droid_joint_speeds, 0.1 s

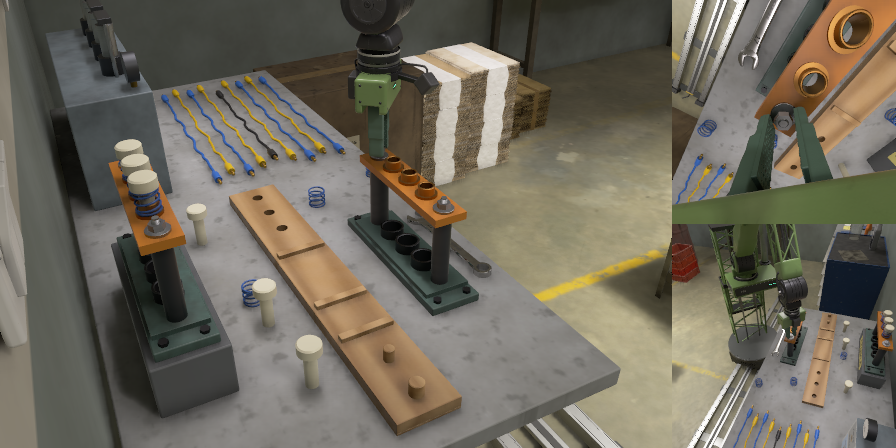R joints 1 34 117 0 29 -6, 750 -16 152, 0 0 -100, -8 100 0, 23. Torso joints 688. Base. Camera 467 867 600, 32 -78 -53, -93 -36 -4

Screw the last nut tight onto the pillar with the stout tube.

[0.00, 0.00, 0.00, 0.01, 0.01, -1.52, 0.78, 0.000, 0.000, 0.000, 0.00]
